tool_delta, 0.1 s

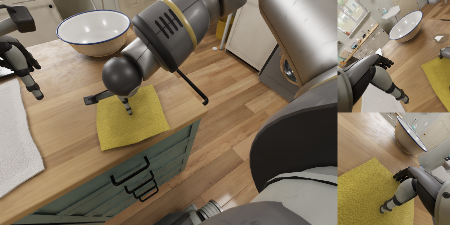R -135 372 310, 0 100 0, -34 0 94, 78, tips 13 -6 105, 18 85 106, 3 84 105, -10 85 102, -23 82 89. L -271 210 232, 0 100 0, 52 0 -85, 81, tips 13 10 103, 18 -89 104, 3 -90 105, -11 -90 102, -24 -88 86. Camera 1251, 0 82 58, 100 0 0

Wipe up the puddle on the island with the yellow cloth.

R500500504500500500499t500500500i500499500m500500500r500500500l499502498 L500500500
